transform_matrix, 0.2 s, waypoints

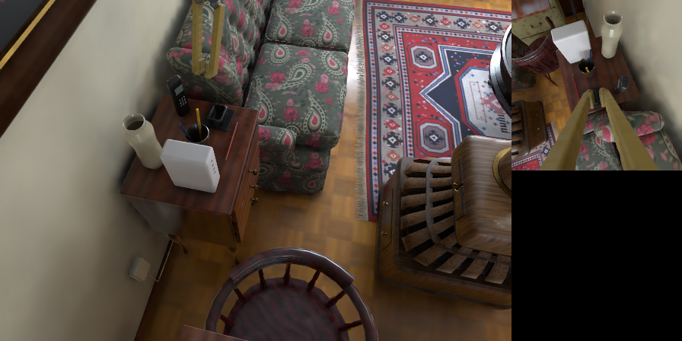R 1023 -17 940, 8 41 -91, 98 -19 0, 14. Camera 707 655 1647, 12 -47 -88, -98 -22 -2
matrix: 0.169 0.982 0.079 1.023 0.892 -0.187 0.412 -0.017 0.419 0.000 -0.908 0.940; gripper: 0.014

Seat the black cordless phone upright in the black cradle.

matrix: 0.296 0.944 0.145 1.055 0.855 -0.330 0.400 -0.029 0.425 0.006 -0.905 0.945; gripper: 0.049
